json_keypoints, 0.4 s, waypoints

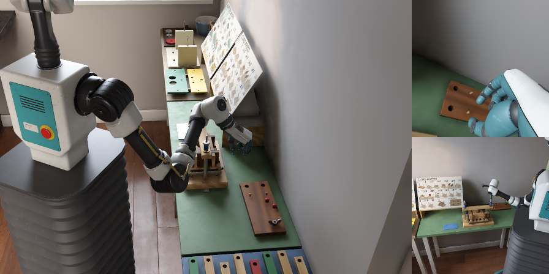R 416 -450 184, 0 1 -100, 28 -96 -1, 13, tips 15 27 124, 16 67 125, 6 43 74, -10 40 66, -22 39 60. Base. Camera -898 -841 1195, 76 31 -57, 40 -92 3
{"arm": {"points": [416.1, -450.7, 303.7, 411.2, -433.9, 183.8, 420.4, -465.9, 183.6], "thumb": [14.8, 26.9, 124.0], "index": [15.5, 67.1, 124.8], "middle": [6.1, 43.5, 73.9], "ring": [-9.8, 40.0, 65.7], "little": [-21.6, 38.8, 59.6]}, "base": [0.0, 0.0, 0.000]}

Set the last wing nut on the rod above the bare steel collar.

{"arm": {"points": [334.2, -563.3, 248.3, 336.4, -546.2, 128.3, 331.4, -579.4, 128.2], "thumb": [14.9, 26.7, 124.0], "index": [15.4, 67.1, 124.8], "middle": [5.7, 43.5, 74.0], "ring": [-9.9, 39.9, 65.7], "little": [-21.4, 38.7, 59.7]}, "base": [0.2, 0.1, 0.000]}
